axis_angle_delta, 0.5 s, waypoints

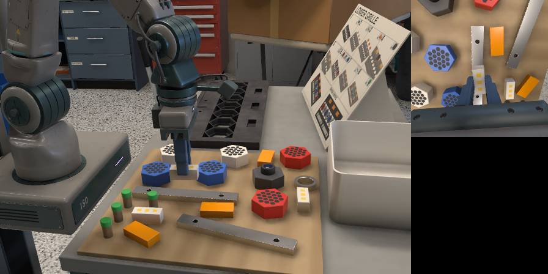R 423 -129 913, 1 0 -100, 10 -100 0, 19. Camera 625 -800 1276, -21 89 -41, 98 21 -5

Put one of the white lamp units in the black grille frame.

position: 2.3 20.0 0.2; rotation: 0.01 0.01 1.00 27.7; gripper: 0.0
